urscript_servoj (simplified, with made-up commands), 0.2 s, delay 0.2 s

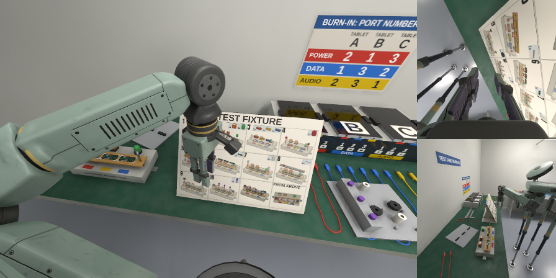R joints -103 107 60 130 54 99 63, 482 145 176, -1 -5 -100, 99 -15 0, 33. Torso joints 616. Base. Head 23 41. Camera 234 33 534, 69 29 -66, 39 -92 0
servoj([-1.7912, 1.8752, 1.0400, 2.2759, 0.9433, 1.7272, 1.0950])
rq_move(186)
set_torso([0.616])
set_base([0.000, 0.000, 0.0000])
set_head([0.4004, 0.7200])

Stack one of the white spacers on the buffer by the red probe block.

servoj([-1.7919, 1.8716, 1.0430, 2.2735, 0.9458, 1.7269, 1.0990])
set_base([-0.054, -0.046, -0.1674])
